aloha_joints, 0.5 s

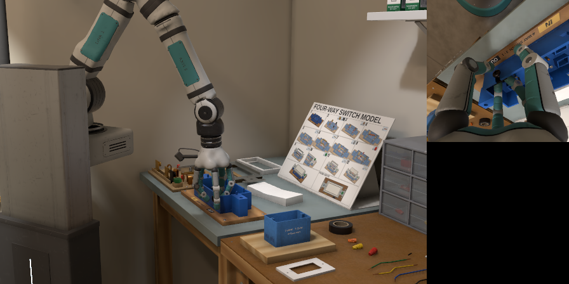R joints 69 22 132 7 23 -41, 210 -362 46, 6 -3 -100, 82 -57 7, 29, tips 0 -24 146, 56 -19 154, 12 17 147, -12 18 147, -55 -19 154. Torso joints 777. Base. Camera -1103 -1153 521, 84 51 -20, 52 -86 -1
[1.209, 0.391, 2.307, 0.123, 0.398, -0.709, 0.18, 0.000, -0.024, 0.146, 0.056, -0.019, 0.154, 0.012, 0.017, 0.147, -0.012, 0.018, 0.147, -0.055, -0.019, 0.154, 0.777, 0.000, 0.000, 0.000]

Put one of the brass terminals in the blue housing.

[1.210, 0.337, 2.313, 0.110, 0.445, -0.696, 0.19, 0.000, -0.024, 0.147, 0.069, -0.022, 0.153, 0.012, 0.018, 0.147, -0.013, 0.018, 0.147, -0.068, -0.022, 0.152, 0.777, 0.000, 0.000, 0.000]
